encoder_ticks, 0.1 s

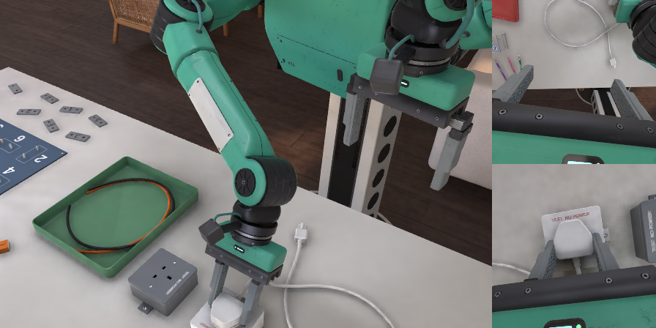R joints 94 -21 -113 56 -100 61 72, 654 266 56, 45 10 -89, 21 -98 0, 49. L joints -17 129 26 106 127 -84 28, 497 396 337, 0 0 -100, 0 -100 0, 110. Torso joints 569. Camera 928 588 668, -55 -57 -62, -72 70 -1
3120,1810,764,2683,912,2744,2872,49,1859,3517,2340,3250,3493,1089,2371,110,569

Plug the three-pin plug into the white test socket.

3119,1809,769,2677,920,2748,2862,39,1860,3516,2340,3250,3494,1089,2372,110,569
